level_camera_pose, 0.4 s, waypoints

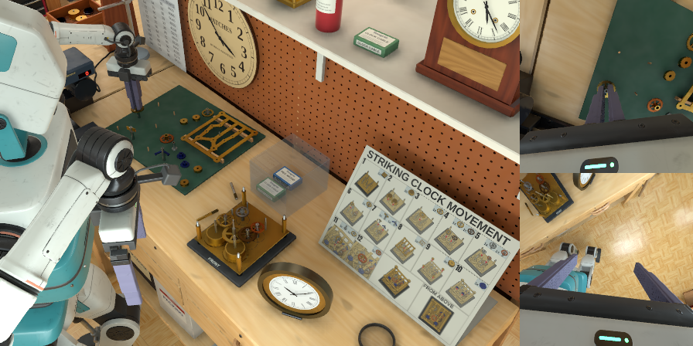R -222 787 582, 0 100 0, 10 0 -100, 128. L -420 1136 1480, 0 100 0, 97 0 -24, 8. Base. Camera 1199, -1 70 71, 100 1 0
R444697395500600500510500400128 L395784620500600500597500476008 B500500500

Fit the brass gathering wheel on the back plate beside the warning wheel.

L396768618500600499597500477000
